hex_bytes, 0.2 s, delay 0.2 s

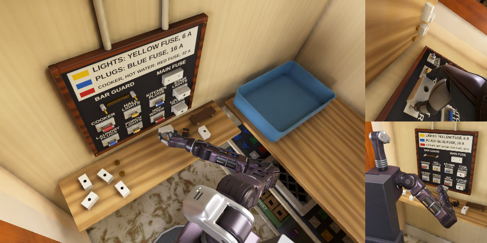R 11 963 571, -46 19 87, -89 -11 -45, 57, tips 11 9 105, 20 79 107, 6 79 105, -9 36 47, -18 35 43. Base. Camera 1906, 7 83 55, 100 -8 0

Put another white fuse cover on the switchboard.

7D680286B7AF7787BB7A4800800800800800800800800800800800800800800800800800800
